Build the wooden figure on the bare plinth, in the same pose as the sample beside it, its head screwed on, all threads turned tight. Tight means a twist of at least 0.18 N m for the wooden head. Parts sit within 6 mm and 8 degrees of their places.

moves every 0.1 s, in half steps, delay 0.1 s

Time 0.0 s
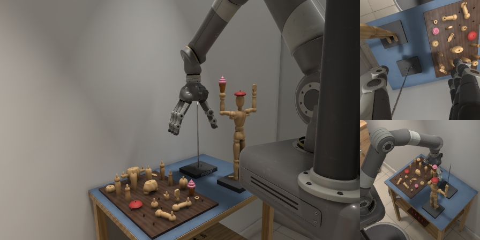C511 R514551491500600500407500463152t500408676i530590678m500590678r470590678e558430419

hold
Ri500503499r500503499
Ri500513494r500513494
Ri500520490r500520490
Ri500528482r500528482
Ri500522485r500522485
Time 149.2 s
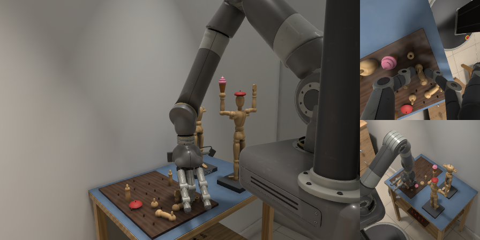C511 R505599440502600491520491402021t500477676i530625657m500521678r470625657e549443433

R500502500
hold
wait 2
Rt500506500m500495500
hold
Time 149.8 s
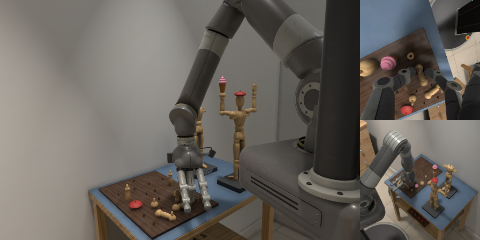C511 R505600440502600491520491402021t500477676i530625657m500521678r470625657e548443433

Rm500495500
Rt500506500m500495500
Rt500506500m500495500
Rm500495500
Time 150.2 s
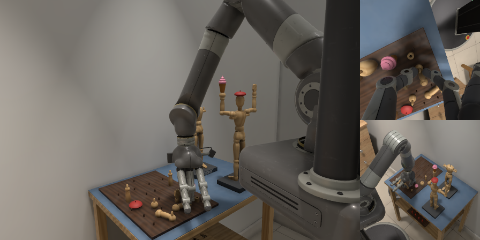C511 R505600440502600491520491402008t500483676i530625657m500515678r470625657e548443433

Rt500506500m500495500
Rt500502499i500499500m500496499r500499500
Rt500505497i500497502m500491496r500497503
Rt500508496i500493506m500486493r500493506
Rt500510496i500492506m500485493r500493506
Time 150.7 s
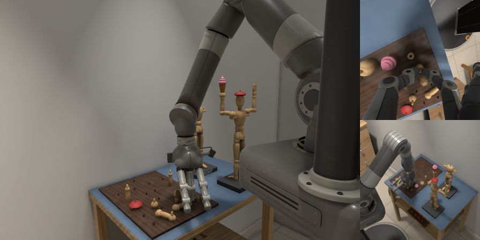C511 R505599440502600491520491402003t500486676i530623658m500513679r470624658e548443433

Rt500510496i500492506r500491507
Ri500492506r500491506
Ri500492505r500495504
Ri500492505r500498501
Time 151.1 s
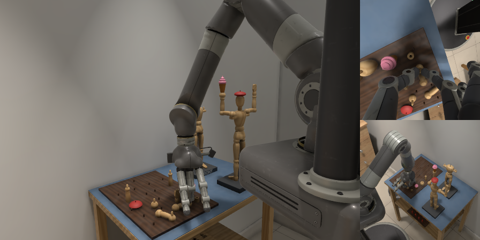C511 R505600440502600491520491402001t500487676i530614665m500512678r470611668e548443433

R500490500i500492505
R500474500i500492505r500502499
R502452505501502498500i500492504
R505428510500506500500i500492504
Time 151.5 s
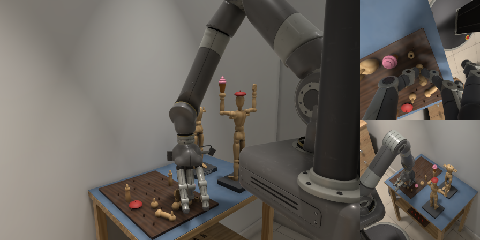C511 R505597440501600491520491402001t500487676i530605671m500512678r470604673e550442432

R508412520500512500500i500492504
R513402528500516500500
R513398535500518500500
R513398539500518500500
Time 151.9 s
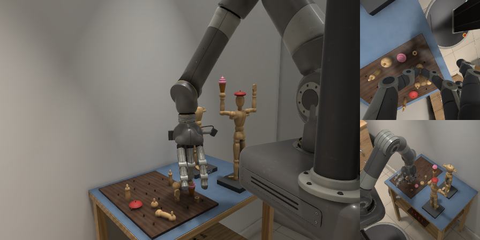C511 R506579444501600492512492401001t500487676i530596675m500512678r470606671e560432423

R516402544498520499500
R520404550498522499500
R520408554500524500500
R524410558500524500500
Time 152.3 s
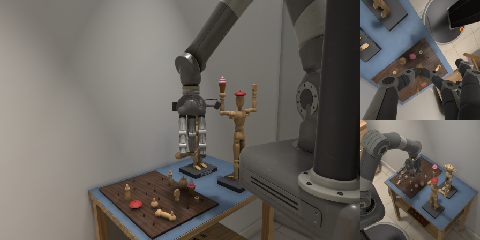C511 R510557453499600492497492400001t500487676i530595676m500512678r470607671e569424411

R525416565500524500500
R527420572500526500500
R528424574498526499500
R530428579500526500500
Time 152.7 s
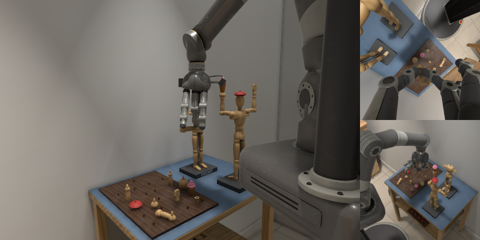C511 R515538467497600493478492403001t500487676i530595676m500512678r470607671e573421405

R533436585500526500500
R536440588501526498500
R535446590501524498500
R534450592500524500500
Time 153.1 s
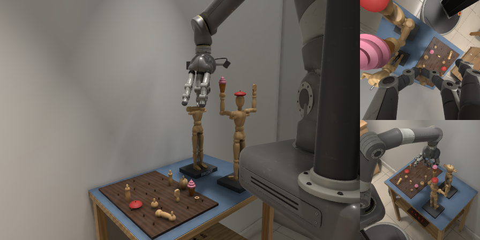C511 R522523485496600493460492409001t500487676i530595676m500512678r470607671e574423410

R538458593500522500500
R541468596503520499500
R540486594503518499500
R534508583500516500500
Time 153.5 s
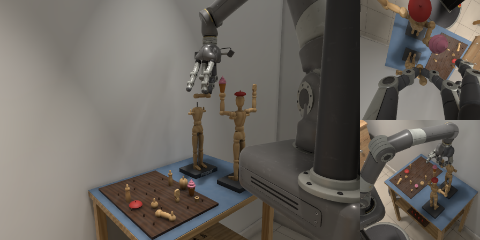C511 R530513505495600494445492417001t500487676i530595676m500512678r470607671e575429421

R528530568500512500500
R523544549503510499500
R514546531
R508538518502504501500
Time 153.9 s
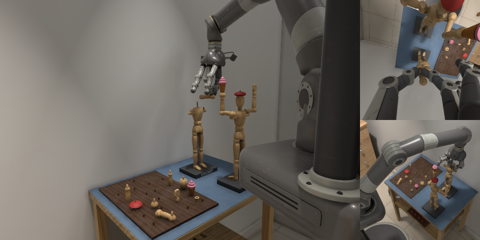C511 R537518520495600494437492423001t500487676i530595676m500512678r470607671e576437432

R506524513502504501500
R504512506
R502504501
hold
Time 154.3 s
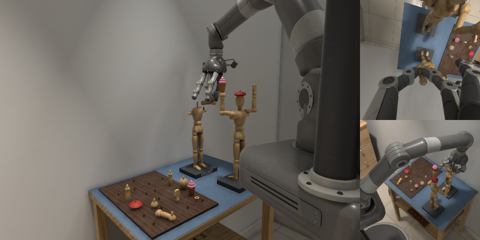C511 R538524523494600495435493424001t500487676i530595676m500512678r470607671e576439435

hold
R500504500501500503500
R502506501503500503500
R502506501
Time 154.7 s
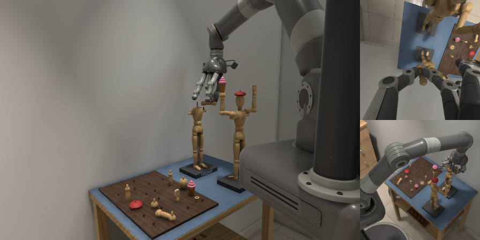C511 R538525523493600496435493424001t500487676i530595676m500512678r470607671e577439435

R500506500
R500510500499500502500
R500510500
R503510499
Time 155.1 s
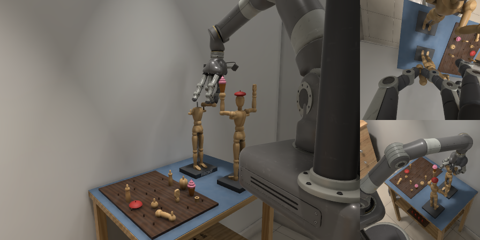C511 R538527523492600496435492424001t500487676i530595676m500512678r470607671e577439435

R501512498
R500514500
R499512502
R500508500
